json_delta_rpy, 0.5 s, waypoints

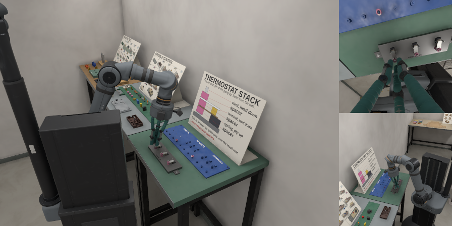R 149 -247 51, -7 24 -97, -69 -72 -12, 13. Base. Camera -784 -145 713, 86 -16 -48, -19 -98 -1

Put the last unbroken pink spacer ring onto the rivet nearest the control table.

{"arm": {"position": {"x": -0.7, "y": 0.7, "z": -3.6}, "grip": 0.00}}
